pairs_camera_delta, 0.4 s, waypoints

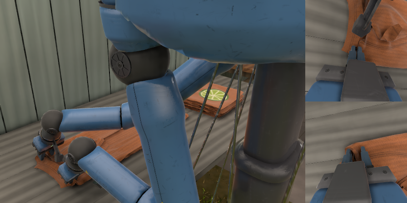R -397 194 1068, -37 58 72, 69 -35 64, 31. L -268 251 947, -35 53 77, 69 -42 60, 7. Base. Camera 652, 0 -91 -42

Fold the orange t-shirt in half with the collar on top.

R: position x=+4 y=+1 z=+6 rotation rx=+0.2 ry=+0.1 rz=-0.3 grip=-15 | L: position x=+0 y=+3 z=+1 rotation rx=-0.2 ry=+0.2 rz=-0.3 grip=-1 | base forward=+0 left=+0 turn_left=+0.0
